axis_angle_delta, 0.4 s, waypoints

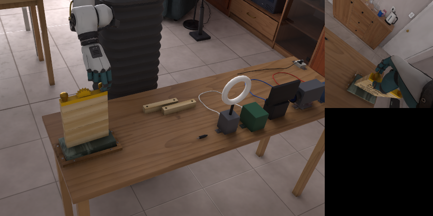R 576 -325 269, 0 -1 -100, 100 6 0, 29, tips 15 25 124, 24 69 125, 7 69 125, -10 40 64, -21 39 58. Base. Camera 1500 -618 968, -67 39 -63, 44 89 8

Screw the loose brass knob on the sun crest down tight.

position: 0.0 0.0 0.0; rotation: 0.01 0.00 1.00 52.0; gripper: 2.9; thumb: 0.0 0.0 0.0; index: 0.1 -0.1 0.0; middle: 0.1 -0.1 0.0; ring: 0.0 0.0 0.1; little: 0.1 0.0 0.0
